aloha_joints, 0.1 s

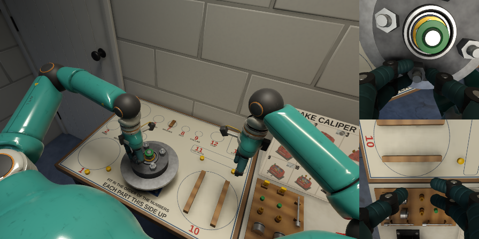R joints 114 88 -58 117 114 -105 59, 420 -265 212, -1 0 -100, 100 3 -1, 28, tips 0 -23 145, 12 22 147, -12 22 146. L joints 123 57 -70 129 -73 90 -20, 354 70 130, 0 0 -100, -49 -87 0, 14, tips 0 16 145, 12 -15 146, -12 -16 147. Torso joints 375. Base. Camera 21 -227 710, 68 28 -67, 42 -91 5
[2.140, 0.999, -1.229, 2.245, -1.283, 1.573, -0.345, 0.11, 0.000, 0.016, 0.145, 0.012, -0.015, 0.146, -0.012, -0.016, 0.147, 1.998, 1.540, -1.005, 2.037, 1.985, -1.830, 1.024, 0.22, 0.000, -0.023, 0.145, 0.012, 0.022, 0.147, -0.012, 0.022, 0.146, 0.375, 0.000, 0.000, 0.000]

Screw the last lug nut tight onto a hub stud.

[2.090, 0.989, -1.171, 2.249, -1.298, 1.615, -0.847, 0.00, 0.000, 0.007, 0.142, 0.012, -0.009, 0.144, -0.012, -0.009, 0.144, 1.998, 1.539, -1.006, 2.037, 1.985, -1.829, 1.024, 0.22, 0.000, -0.023, 0.145, 0.012, 0.022, 0.147, -0.012, 0.021, 0.146, 0.375, 0.000, 0.000, 0.000]
